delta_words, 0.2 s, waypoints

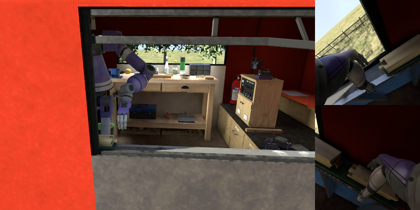R -586 501 1130, 10 99 0, -4 0 -100, 94, tips 15 -8 124, 21 101 126, 4 101 125, -12 102 122. L -205 450 1126, 0 100 1, 6 -1 100, 68, tips 15 -6 125, 21 -89 126, 4 -88 125, -13 -89 122. Base. Camera 1293, 0 28 96, 100 -1 0

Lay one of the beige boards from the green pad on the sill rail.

R down 4 near 3 tipnear 3 open 1i500500500m500500500r500500500 L right 0 open 1t500501500i500500500r500500500 B500500500
